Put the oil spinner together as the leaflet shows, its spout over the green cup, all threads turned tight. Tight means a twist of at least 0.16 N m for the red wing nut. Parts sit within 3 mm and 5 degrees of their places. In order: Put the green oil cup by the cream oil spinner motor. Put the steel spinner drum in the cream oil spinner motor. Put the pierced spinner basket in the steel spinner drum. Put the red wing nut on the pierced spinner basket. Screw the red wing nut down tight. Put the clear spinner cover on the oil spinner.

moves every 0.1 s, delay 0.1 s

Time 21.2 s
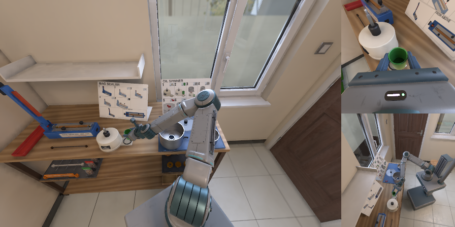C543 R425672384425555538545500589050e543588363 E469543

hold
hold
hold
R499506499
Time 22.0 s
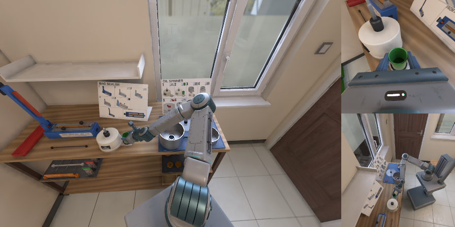C543 R423677383425555536543500590050e540594366 E469543

R500510500
hold
hold
R500503500500500500500
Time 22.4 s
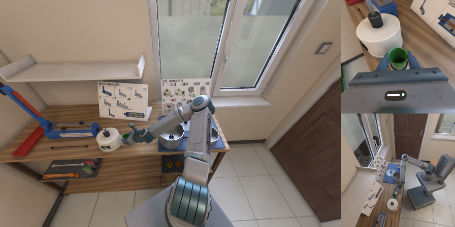C543 R423680383424554536543500590050e540598367 E469543

hold
hold
R500503500500500499516
hold
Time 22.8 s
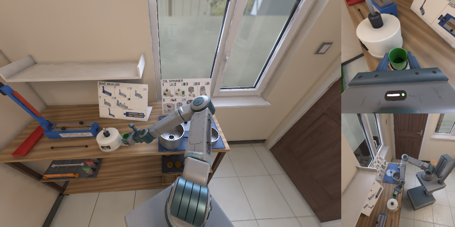C543 R423680383424554537543500590050e540599367 E469543

hold
hold
R502497500
R508486496
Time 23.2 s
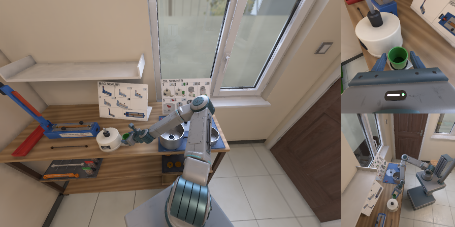C543 R423680383425555536543500590066e540599367 E469543

R516473492
R520466490
R519468491
R512481494
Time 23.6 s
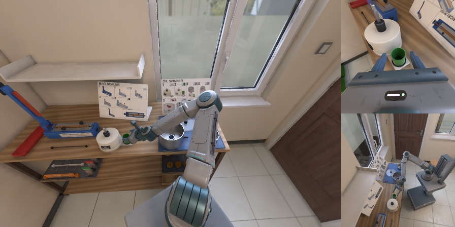C543 R429669380425555537543499590066e545589363 E469543

hold
hold
hold
R521492505499503500495e515486488
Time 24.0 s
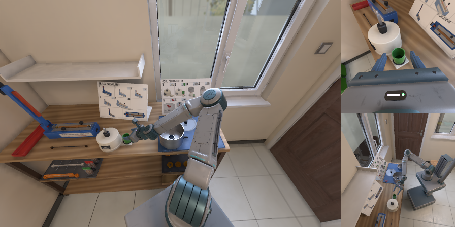C543 R431666379425555537543500590066e548584360 E469543

R542486510499507499489e531477476
R554482511500509499500e539475469
R553483511500509499494
R552485511499509499500
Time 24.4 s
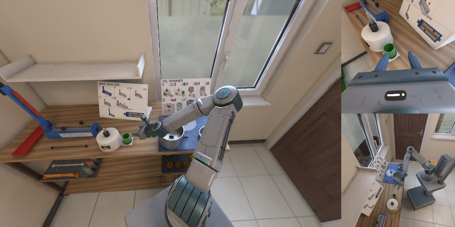C543 R448661382429556543552500585049e558577352 E469543

R552487511499509499494
R553490512499509499500
R553493512499509499495
R554497511499510499500
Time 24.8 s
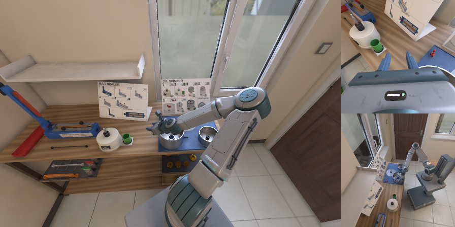C543 R470656387436557551563500578038e573569337 E469543

R555500511500510499497
R555503512499509499500
R555505512499509499500
R554506512499509499500
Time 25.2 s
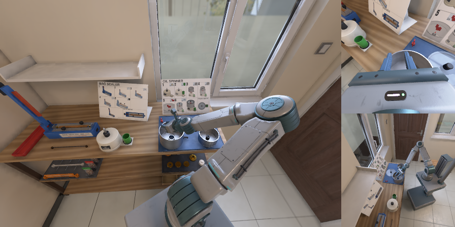C543 R493656392445559559573500568035e584567322 E469543

R553507511499509499500
R549506510499508499500
R541505508499507499497
R524503505500505500500
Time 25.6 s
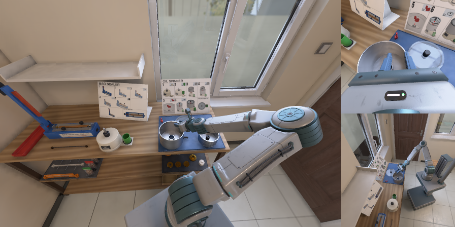C543 R515658396453560564581500559035e591569310 E469543

R508502502
hold
hold
R500499500
hold
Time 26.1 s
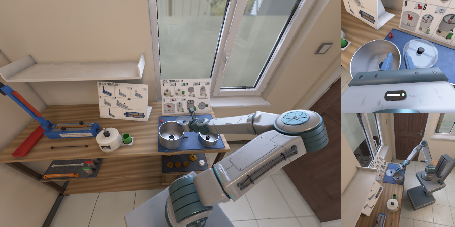C543 R519659397455560566582500557032e593570307 E469543

hold
hold
R497509507
R494518512
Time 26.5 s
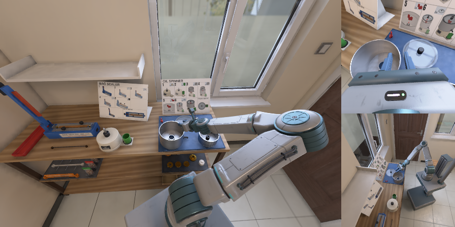C543 R519659397455560566582500557032e593570307 E469543

R493521513e499516522
R496519508
R497518504
R498517504
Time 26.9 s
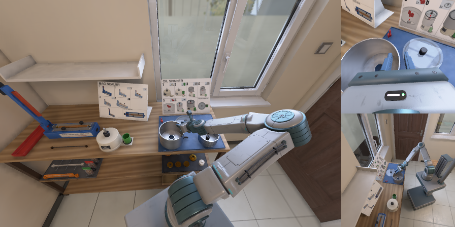C543 R517667402454560566582500557032e593576315 E469543

R499511503
hold
hold
hold
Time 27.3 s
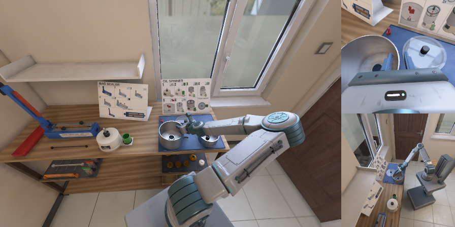C543 R516671402455560566582500557032e594581318 E469543

R500500500500500500468
hold
hold
hold
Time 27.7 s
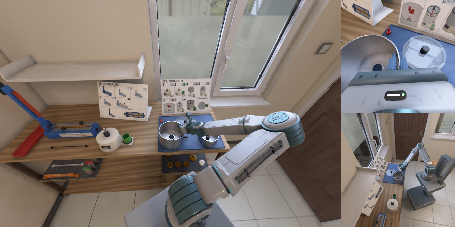C543 R516671402455560566582500557008e594581318 E469543

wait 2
R497484500
R492469499
R479460498
R468460497
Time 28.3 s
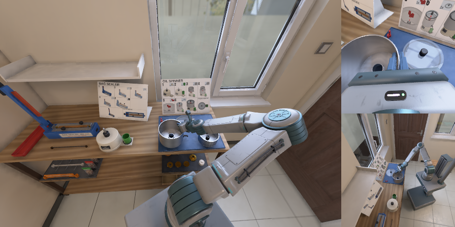C543 R515665402455560566582499557008e591575316 E469543

R463461498
R461462497
R461461497
R460462497
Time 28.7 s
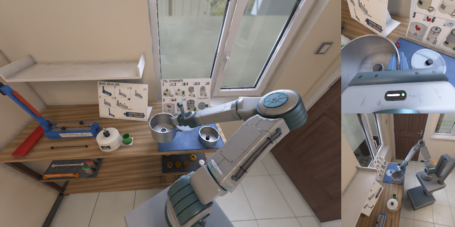C543 R501649402455560566583499556008e579558318 E469543

R460462496
R461462497
R460464497
R458469497
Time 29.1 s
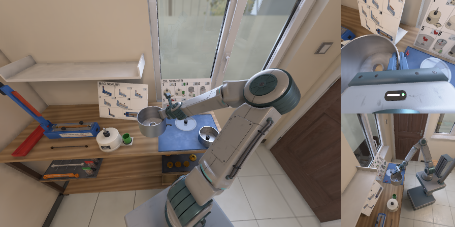C543 R484633401455560566583499556008e562543316 E469543

R455476497499499501500
R452483497e454483500
R449490497
R447496496
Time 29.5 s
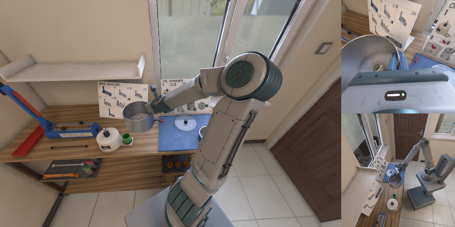C543 R466623400455560566582500557008e542533314 E469543

R447499496
R447501496
R447502496
R446503496
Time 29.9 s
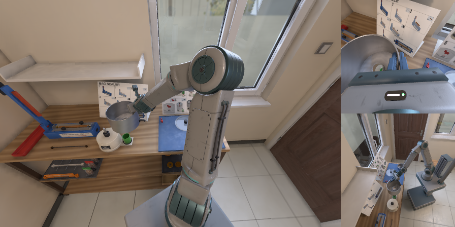C543 R443623399455560566582499557008e525532319 E469543

R447504496
R447504495e470515523
R450504496
R456503497
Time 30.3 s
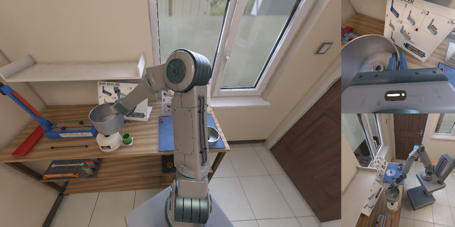C543 R421625397455560566582499557008e510536328 E469543

R473501498
R490499498
hold
hold
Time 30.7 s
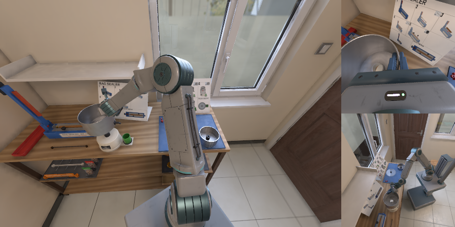C543 R408626396455560566582499557008e503540332 E469543

R501510500498500501500
R501520499497500501500
R501526500
R500525500
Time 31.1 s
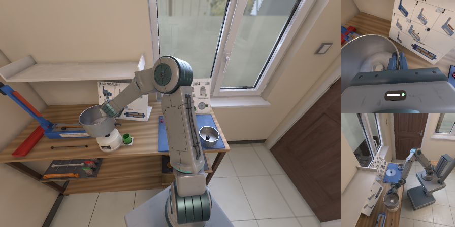C543 R409630396455562565582500557008e502542335 E469543

R500524499
R501522499499500501500
R501514499
hold
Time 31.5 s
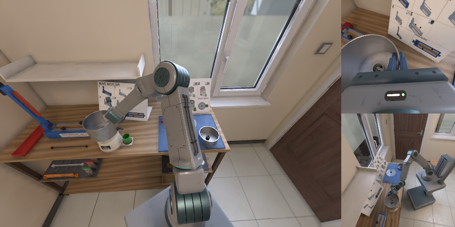C543 R409641396455562564582501557008e501549342 E469543

hold
hold
R501505501
R501511501
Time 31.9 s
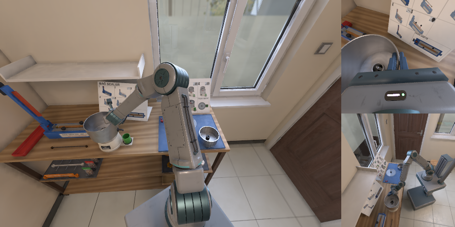C543 R409642396455562564582501557008e501550343 E469543

R501516501
R500517500
R500516499
R500512499
